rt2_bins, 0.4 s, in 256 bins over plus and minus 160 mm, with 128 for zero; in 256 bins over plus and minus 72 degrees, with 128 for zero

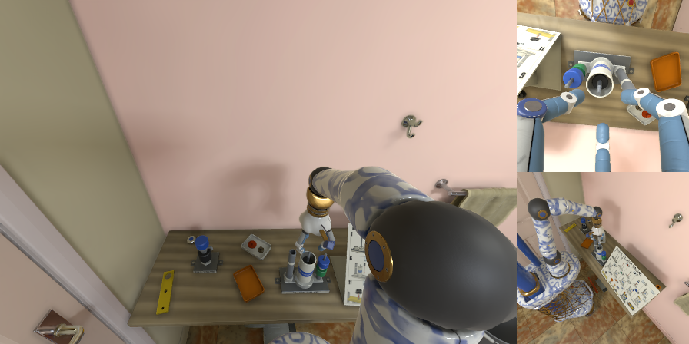R 417 -24 236, 0 -1 -100, 40 92 -1, 52, tips 0 -34 146, 29 17 146, -30 17 147. Base. Camera 29 150 775, 83 -1 -55, -2 -100 0

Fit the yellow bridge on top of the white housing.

0 126 160 128 128 128 119 162 128 128 128 128 128 128 128 128 128 128 128 128
